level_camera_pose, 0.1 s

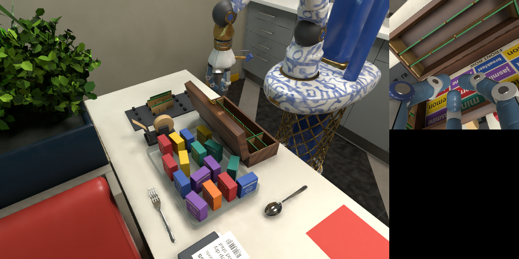R 76 464 771, -2 100 1, -57 0 -82, 12, tips 0 -14 147, 12 8 147, -12 7 146. Base. Camera 674, -3 66 75, 100 4 0
R519616443498600501443500418012t500500500i500500500m500500500 B500500500

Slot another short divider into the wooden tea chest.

R511613451499600502422500437012
